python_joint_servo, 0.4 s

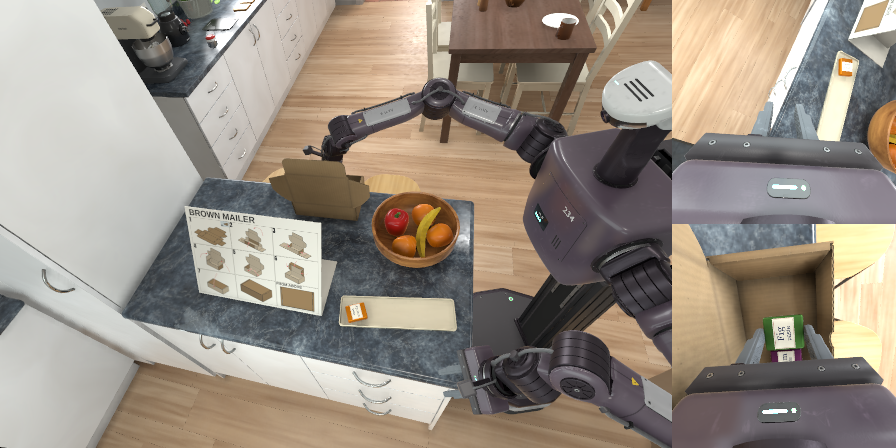R joints 109 38 -126 53 -65 16 -52, 681 -421 975, 28 -11 -95, -34 -94 0, 57. L joints 130 85 -106 125 -76 6 -43, 474 303 1082, 49 -21 -85, 0 -97 24, 30. Torso joints 706. Base. Camera 625 472 1885, 3 -62 -79, -99 11 -13
right.servo_j([1.905, 0.660, -2.193, 0.926, -1.128, 0.272, -0.903])
right.gripper.move(0.057)
left.servo_j([2.270, 1.477, -1.857, 2.176, -1.331, 0.106, -0.757])
left.gripper.move(0.030)
torso.move(0.706)
base.move(0.000, 0.000, 0.000)

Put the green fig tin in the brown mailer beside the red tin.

right.servo_j([1.801, 0.650, -2.180, 0.894, -1.038, 0.246, -0.886])
right.gripper.move(0.072)
left.servo_j([2.271, 1.478, -1.857, 2.176, -1.332, 0.107, -0.757])
